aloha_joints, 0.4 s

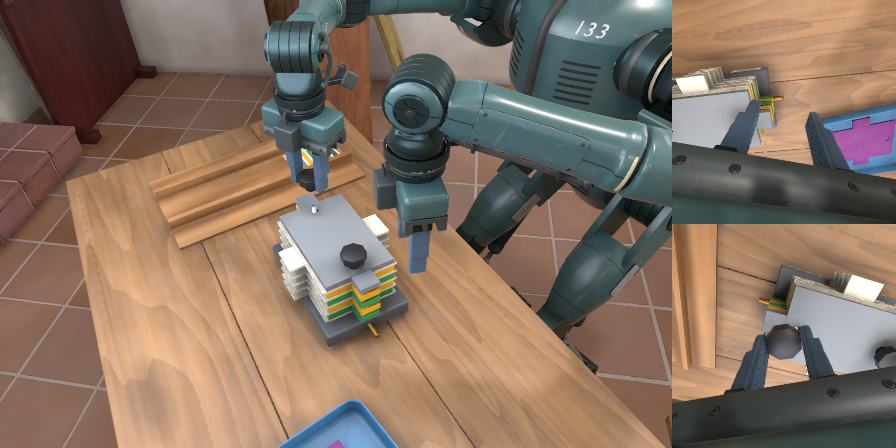R joints 100 9 -86 61 -85 100 -153, 549 -36 159, 1 -1 -100, -44 90 -1, 35. L joints 105 35 -88 82 -79 101 -153, 516 182 184, 1 0 -100, 38 93 0, 51. Torso joints 245. Base. Camera 800 568 671, -32 -66 -68, -87 48 -7
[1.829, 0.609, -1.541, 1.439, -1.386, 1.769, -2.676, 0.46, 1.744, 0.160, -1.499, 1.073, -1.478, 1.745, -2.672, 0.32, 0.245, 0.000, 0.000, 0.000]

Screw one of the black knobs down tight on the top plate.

[1.859, 0.803, -1.526, 1.591, -1.363, 1.815, -2.525, 0.46, 1.723, 0.098, -1.510, 0.998, -1.498, 1.721, -2.800, 0.00, 0.245, 0.000, 0.000, 0.000]
